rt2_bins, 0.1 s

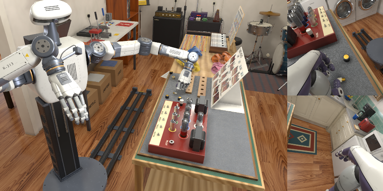R 524 -166 336, 0 0 -100, 100 0 0, 96, tips 15 -12 123, 21 106 124, 4 106 125, -13 107 122, -28 104 102. L 363 624 55, -31 -13 -94, -56 83 6, 12, tips 18 -28 106, 17 -66 107, 7 -44 74, -10 -40 66, -21 -39 60. Base. Camera 1146 -461 788, -61 61 -51, 70 71 2

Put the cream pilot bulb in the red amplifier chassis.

0 128 128 128 128 128 128 0 128 128 128 128 128 128 128 128 128 128 128 128 128 128 128 128 128 127 124 127 116 224 128 128 128 128 128 128 128 128 128 128 128 128 128 128 128 128 128 128
